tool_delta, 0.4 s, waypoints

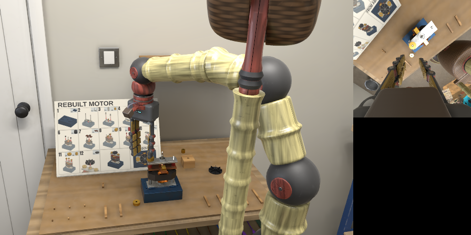R -88 551 1004, 0 100 1, 89 1 -46, 43. Base. Camera 766, 2 39 92, 100 -5 0

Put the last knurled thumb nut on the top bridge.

R475498531500499430500 B500500500
